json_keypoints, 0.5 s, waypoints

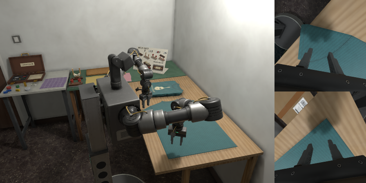R 373 -174 97, 0 0 -100, -82 57 0, 45. L 355 321 94, -1 0 -100, 91 41 0, 45. Base. Camera -173 -1056 1044, 28 83 -48, 94 -33 -4
{"right": {"points": [372.8, -174.3, 216.9, 399.8, -192.6, 97.0, 346.6, -155.3, 96.9]}, "left": {"points": [356.1, 321.0, 213.5, 385.1, 334.3, 93.4, 325.7, 308.0, 93.7]}, "base": [0.0, 0.0, 0.000]}

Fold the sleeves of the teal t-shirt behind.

{"right": {"points": [339.6, -175.6, 156.5, 370.4, -179.8, 36.5, 309.1, -170.5, 36.5]}, "left": {"points": [309.0, 319.7, 154.2, 339.2, 315.7, 34.0, 277.8, 324.1, 34.3]}}
